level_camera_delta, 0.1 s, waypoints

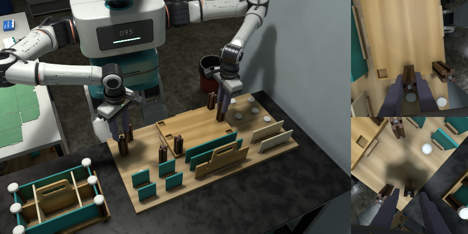R -175 841 723, 0 100 0, -55 0 -84, 44. L 212 872 897, 0 100 0, -43 0 90, 25. Base. Camera 986, 2 72 69, 100 -2 0

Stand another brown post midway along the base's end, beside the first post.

R500500500500500500500 L500509500500500500475 B500500500
